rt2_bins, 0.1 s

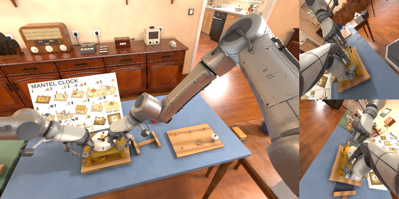R 531 -12 107, 0 3 -100, 27 96 3, 19, tips 14 26 134, 16 76 136, 7 48 79, -11 43 71. L 538 133 106, 1 -4 -100, -2 100 -4, 20, tips 14 -26 134, 17 -76 135, 7 -47 80, -11 -44 71. Base. Camera 139 -25 637, 76 -23 -61, -28 -96 0

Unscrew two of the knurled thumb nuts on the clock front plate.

0 128 128 128 127 127 88 209 128 128 128 128 128 128 128 128 128 128 128 128 128 129 128 129 127 88 207 128 128 128 128 128 128 128 128 128 128 128 128 128 128 128
